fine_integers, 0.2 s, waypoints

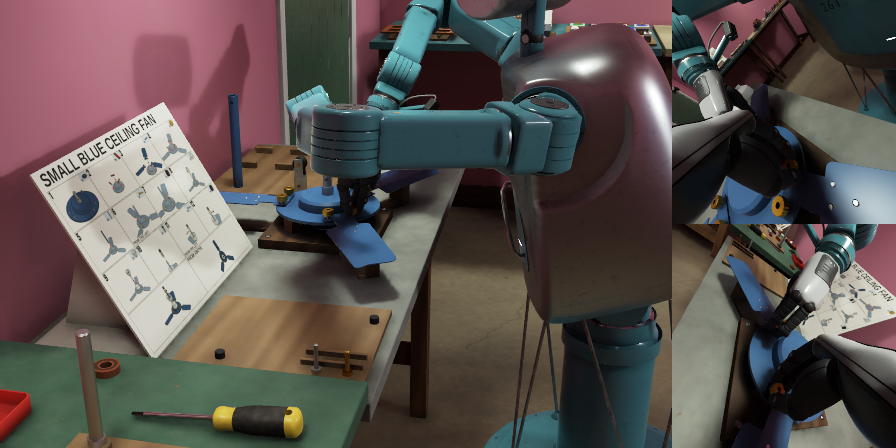R 465 -66 78, 0 0 -100, 55 83 0, 10, tips 14 34 123, 24 59 124, 6 59 124. L 467 56 77, 0 -1 -100, 27 96 -1, 11, tips 16 -34 124, 23 -59 124, 7 -60 124. Base. Camera 146 1512 616, 22 -91 -36, -97 -23 -2
46458,-6592,7794,-9070,-30076,67,984,1410,3417,12347,2405,5904,12444,551,5898,12432,46682,5569,7741,-4301,-31113,83,1090,1603,-3368,12360,2307,-5912,12441,702,-6004,12414,0,0,0

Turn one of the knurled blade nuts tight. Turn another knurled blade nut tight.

46544,-6543,7894,-14151,-28037,66,0,1670,5210,11652,2243,5138,12165,544,5242,12130,46740,5486,7841,-9657,-29952,0,0,1619,-5699,11446,2155,-5019,12125,614,-5016,11941,3,0,1
